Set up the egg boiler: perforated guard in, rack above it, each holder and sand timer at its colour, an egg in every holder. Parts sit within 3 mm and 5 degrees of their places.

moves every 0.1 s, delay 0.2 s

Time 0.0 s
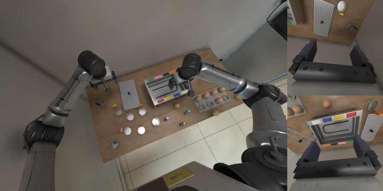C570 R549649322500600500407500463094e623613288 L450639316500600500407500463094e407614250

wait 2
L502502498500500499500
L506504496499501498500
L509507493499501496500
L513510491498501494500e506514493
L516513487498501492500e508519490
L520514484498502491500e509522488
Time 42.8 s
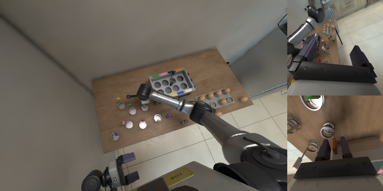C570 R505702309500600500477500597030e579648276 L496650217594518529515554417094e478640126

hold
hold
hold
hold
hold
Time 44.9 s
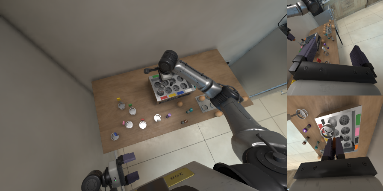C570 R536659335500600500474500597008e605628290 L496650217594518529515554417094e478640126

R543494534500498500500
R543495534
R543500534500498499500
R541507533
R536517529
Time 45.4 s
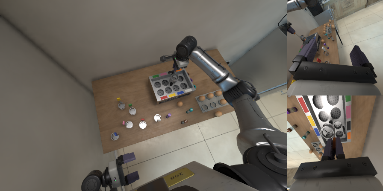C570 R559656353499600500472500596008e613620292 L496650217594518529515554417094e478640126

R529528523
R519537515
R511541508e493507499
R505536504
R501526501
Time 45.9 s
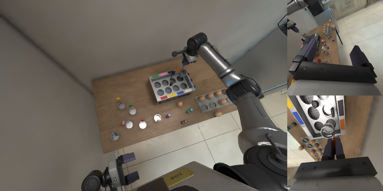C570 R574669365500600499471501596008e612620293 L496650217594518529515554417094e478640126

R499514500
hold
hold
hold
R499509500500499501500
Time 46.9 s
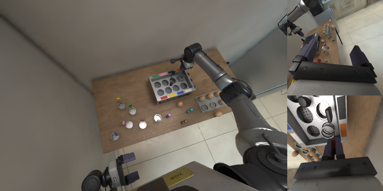C570 R575685365500600500470500595008e607624292 L496650217594518529515554417094e478640126

R500509500
R500508500500500500513
hold
hold
hold
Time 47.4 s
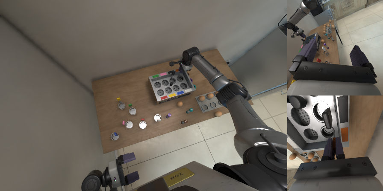C570 R575691365500600500470500595008e605626292 L496650217594518529515554417094e478640126

hold
hold
hold
hold
R500490500500500500509
R500479500
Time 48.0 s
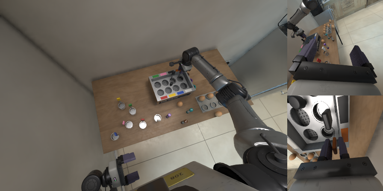C570 R575690365500600500470500595021e605626292 L496650217594518529515554417094e478640126

R497474499
R492477495
R482482488
R472487481
R462493475e499506496
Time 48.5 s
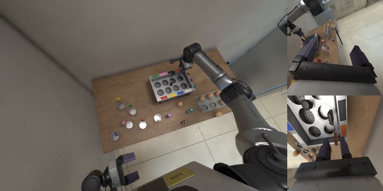C570 R571679363500600500470500595030e609624291 L496650217594518529515554417094e478640126

R456497471500499500500
R455501469
R455503469499498500500
R455505470
R455505470500498501500
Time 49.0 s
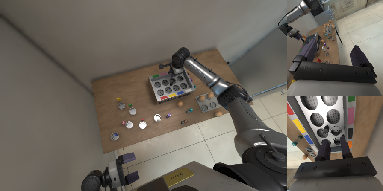C570 R550678348500600500468500595030e606629289 L496650217594518529515554417094e478640126

R455507470
R455507469500499500500e477513496
R455507470500498500500
R455507471500498500500
R456508470
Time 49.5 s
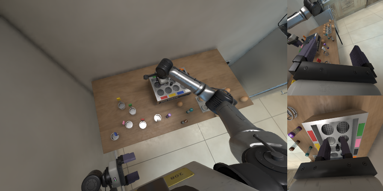C570 R527681333500600500465500594030e594636286 L496650217594518529515554417094e478640126

R455508469500499500500
R456508470500498500500e469511494
R456508470e468509494
R456507471500499500500e466509493
R455507470500499500500e464508491
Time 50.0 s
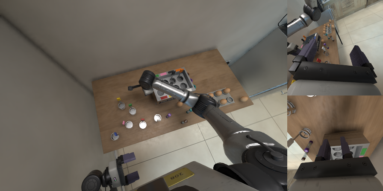C570 R504685317500600500463500593030e578643283 L496650217594518529515554417094e478640126

R457507471e465507491
R461507474500499500500
R469506479
R477504484
R487502491
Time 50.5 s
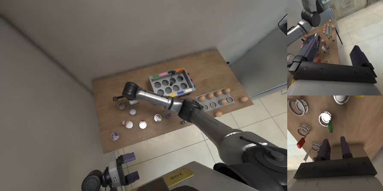C570 R483689303500600500462500592030e561646278 L496650217594518529515554417094e478640126

hold
hold
hold
hold
R500508500
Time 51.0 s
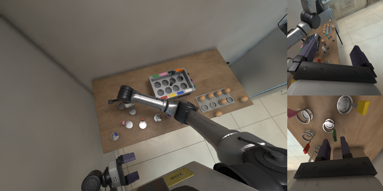C570 R480689301500600500462500592030e558647277 L496650217594518529515554417094e478640126

R501517500
R501523499
R500523500
R500520500
R500515500
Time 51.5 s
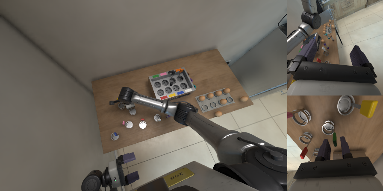C570 R480697301500600500462500592030e557648275 L496650217594518529515554417094e478640126

R500508500500500501500
R500503500
hold
R500500500500500500470
hold
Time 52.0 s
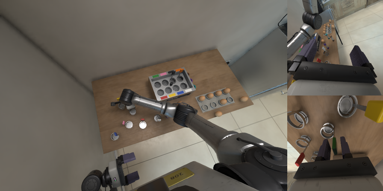C570 R480702301499600500462500592030e557649274 L496650217594518529515554417094e478640126

hold
hold
hold
hold
hold
hold
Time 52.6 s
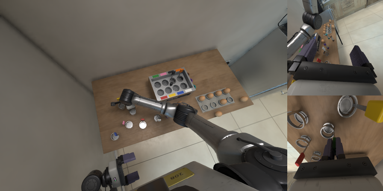C570 R480702301500600500462500592008e557649274 L496650217594518529515554417094e478640126

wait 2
R501490501e503497506
R503480504
R510470511
R517466517
R524463524500501500500
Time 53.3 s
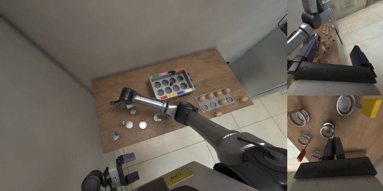C570 R481695303499600500462500592008e559647277 L496650217594518529515554417094e478640126

R529465530500502500500
R532468533500502500500e524487519
R533472534500502500500e525485519
R534473535500502499500e524485518
R535476535499502499500e523485516
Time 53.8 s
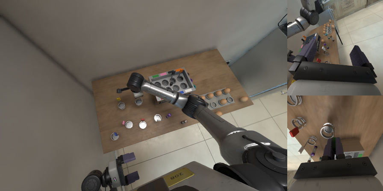C570 R496677317499600500464499593008e571642285 L496650217594518529515554417094e478640126

R536477536500502500500
R536479537500503500500
R537483538
R537489538500502499500
R535498535500502500500
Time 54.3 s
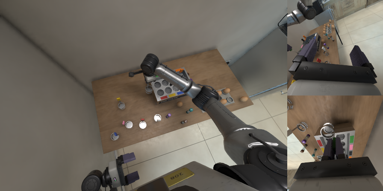C570 R515666336499600500468500595008e582634293 L496650217594518529515554417094e478640126

R530508530500502500500
R522520522
R514528515e504500499
R507529507e501502498
R503523503
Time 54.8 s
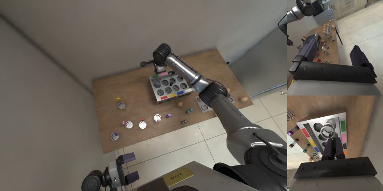C570 R528672350500600499470501595008e588631295 L496650217594518529515554417094e478640126

R501513500
R500505500
hold
hold
hold
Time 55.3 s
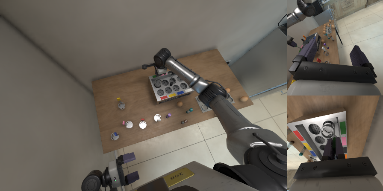C570 R529678351500600500470500595008e587632294 L496650217594518529515554417094e478640126

hold
R500508499
R500517499
R500522498
R500520499
R500516500
R500512500
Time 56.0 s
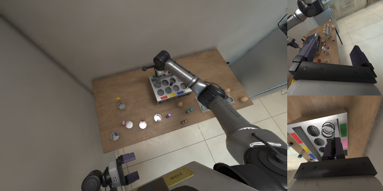C570 R529685351500600500470500595008e586634292 L496650217594518529515554417094e478640126

R500509500
R500508500501500501513
hold
R500501500500500500500
hold
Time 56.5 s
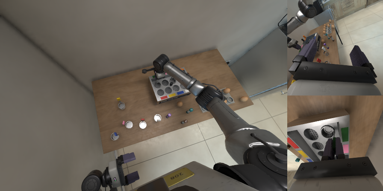C570 R529690351499600500470499595008e585635291 L496650217594518529515554417094e478640126

hold
hold
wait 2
R500488500500500500509
R500477499
R497473497
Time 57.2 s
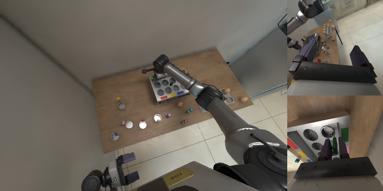C570 R529690351499600500470500595021e585635291 L496650217594518529515554417094e478640126

R493477491500499500500
R484483478500497500500
R477489467500494500500e500505495
R470495458499488500500e496507494
R467499455499482500500e493508493
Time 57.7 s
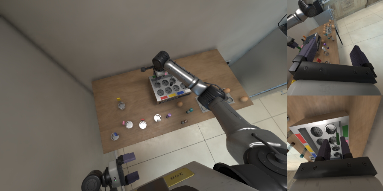C570 R525679345499600501467499595030e587635291 L496650217594518529515554417094e478640126

R465503453500479500500
R466506453500478500500
R466507453500477500500
R466508454500477500500
R466509454499477500500
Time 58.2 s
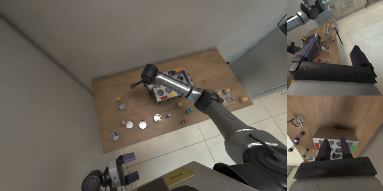C570 R508679321499600500438499578030e581640287 L496650217594518529515554417094e478640126

R466509454499477500500e478506495
R467509454500477500500e476505496
R467509455500477500500
R466510454500478500500
R466509454500479500500
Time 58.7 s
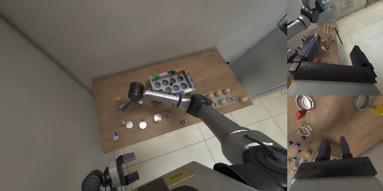C570 R490684297500600500411500546030e570643283 L496650217594518529515554417094e478640126

R468509455500482500500
R470508459500487500500
R476507466499493500500e475503489
R481505475499496500500
R490502488
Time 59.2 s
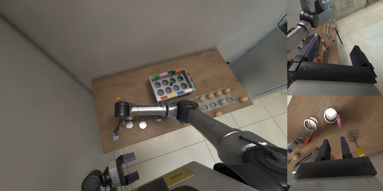C570 R474688274500600500401500517030e555646277 L496650217594518529515554417094e478640126

hold
hold
R501500500
R500501500
R500508500
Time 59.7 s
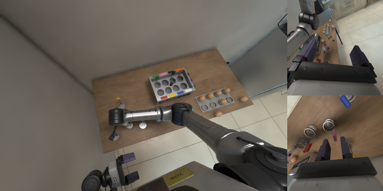C570 R470689270500600500401500515030e552647275 L496650217594518529515554417094e478640126

R500516500500499500500
R501522499
R500523499
R500521500
R500515500
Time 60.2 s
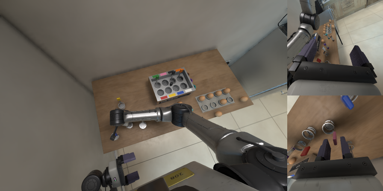C570 R470696269500600499401500514030e552648273 L496650217594518529515554417094e478640126

R500508500
hold
hold
R500500501501500500470
hold
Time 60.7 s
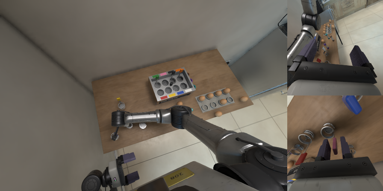C570 R470702269500600499401500514030e552649272 L496650217594518529515554417094e478640126

hold
hold
hold
hold
hold
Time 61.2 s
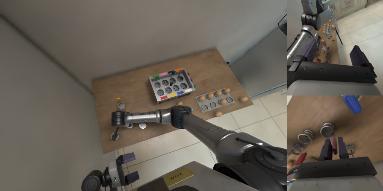C570 R470702269500600500401500514011e552649272 L496650217594518529515554417094e478640126

hold
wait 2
R501490501
R504480504
R510470513500501500500e511493515
R518466521500502500500e518491520
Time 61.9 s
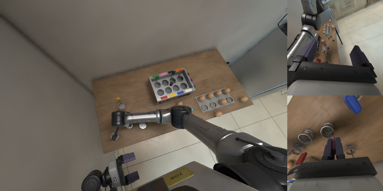C570 R471699270500600500401500514008e553648273 L496650217594518529515554417094e478640126

R525466529500505500500e524491521
R530469534499509500500e528491519
R533474538499513499500
R535477540500516499500
R535480541500518500500
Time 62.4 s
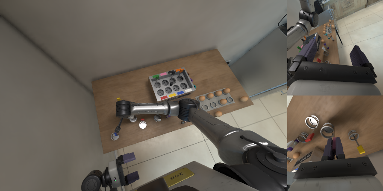C570 R482683283500600500403500523008e565643283 L496650217594518529515554417094e478640126

R535482540500519500500
R536483541500520500500
R536484541501520500500e528488509
R536485542501520500500
R536485542500519500500
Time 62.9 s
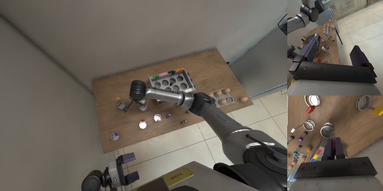C570 R500673304499600500416500554008e581639287 L496650217594518529515554417094e478640126

R536487542500519500500
R536488542500520499500
R537489543500520499500
R537491543500520500500
R537495543500519500500e517488507
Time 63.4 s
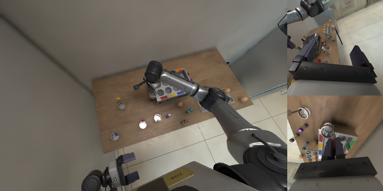C570 R519666326500600500440500580008e592634291 L496650217594518529515554417094e478640126

R537499542500518500500e514488507
R535505541501514500500e511489506
R532512538501510500500
R526521529500506500500
R518527520
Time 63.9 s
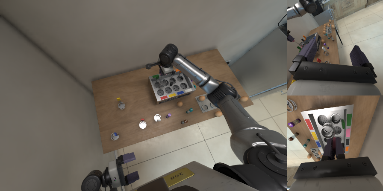C570 R538665348499600500467500594008e598628294 L496650217594518529515554417094e478640126

R509528511
R503524504
R501514501
R500506500
hold
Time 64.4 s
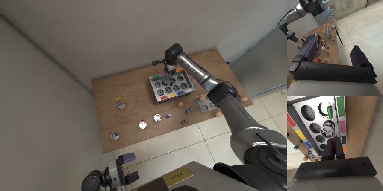C570 R544677356499600499470500595008e597629293 L496650217594518529515554417094e478640126

hold
hold
hold
R500508499501500499500
R500517499
R499522498
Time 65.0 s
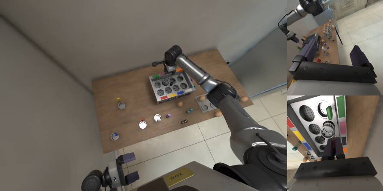C570 R544679356500600500470500595008e596630293 L496650217594518529515554417094e478640126

R499520500
R500515500
R501512500
R501509500
R500508500500500500513
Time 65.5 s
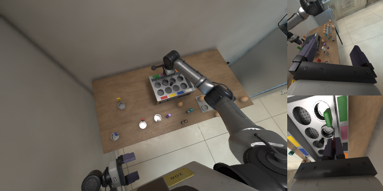C570 R544688356500600500470500595008e594632291 L496650217594518529515554417094e478640126

hold
R500502500
hold
R500500500
hold
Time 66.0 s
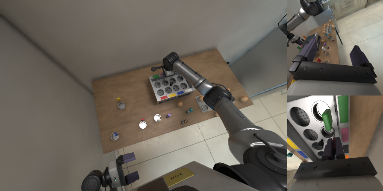C570 R544690356500600500470500595016e593633291 L496650217594518529515554417094e478640126

hold
hold
R500489500500500500509
R500478499
R500472497
R499476491
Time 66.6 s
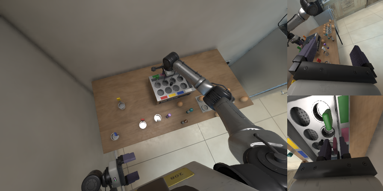C570 R544688355500600500470500595030e595632291 L496650217594518529515554417094e478640126

R496482477500501500500e515499494
R493488464500502500500
R492496454500504500500
R490502448499506500500
R490505446499508500500
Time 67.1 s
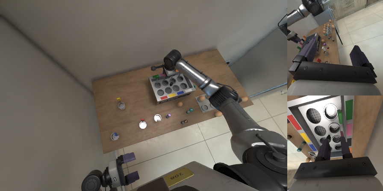C570 R542678345500600501472499596030e602633286 L496650217594518529515554417094e478640126

R490507447499508500500
R490509446499508500500e509514475
R490510446500508501500
R491511447500508500500
R490511447499508500500
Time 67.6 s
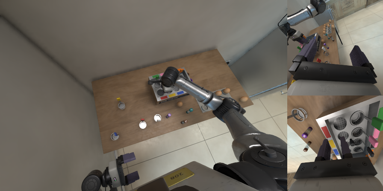C570 R537681317500600500485500599030e607641273 L496650217594518529515554417094e478640126

R489511447499507500500
R490511447500507501500
R491511449500506500500e501511472
R491510452500505500500e499510475
R493507462500503500500
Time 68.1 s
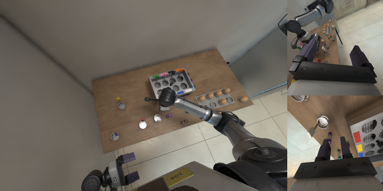C570 R533686289500600501499499600030e608648257 L496650217594518529515554417094e478640126

R495506472e497509478
R497503485e496506485
hold
hold
hold
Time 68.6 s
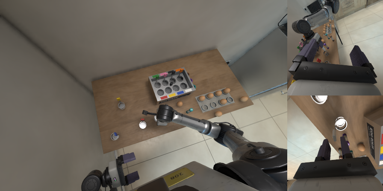C570 R530689274500600500503500600030e607651249 L496650217594518529515554417094e478640126

R501508500e498503491
R501517500500499500500e495506483
R501523499e493507478
R500523500500499500500e492507479
R500520500
